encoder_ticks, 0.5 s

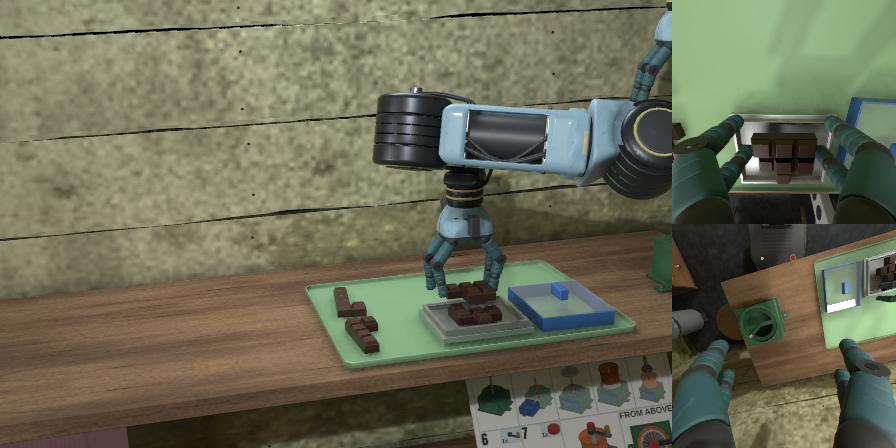R joints 130 -8 -112 49 137 -98 -38, 485 50 343, 0 0 -100, 0 100 0, 112, tips 19 -66 131, 19 66 131, -19 66 131, -19 -66 131. L joints -36 97 22 112 -89 75 -51, 398 409 58, 0 0 -100, 24 -97 0, 84, tips 19 50 131, 19 -50 131, -19 -42 131, -19 42 131. Torso joints 699. Base. Camera -886 570 535, 96 3 -28, 2 -100 -4
3526,1961,772,2601,3604,930,1612,112,19,-66,131,19,66,131,-19,66,131,-19,-66,131,1644,3157,2297,3319,1030,2901,1469,84,19,50,131,19,-50,131,-19,-42,131,-19,42,131,699,0,0,2048

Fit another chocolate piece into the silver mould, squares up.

3527,1961,772,2601,3604,930,1613,112,19,-66,131,19,66,131,-19,66,131,-19,-66,131,1606,3190,2291,3301,1043,2857,1462,84,19,50,131,19,-50,131,-19,-29,131,-19,30,131,699,0,0,2048
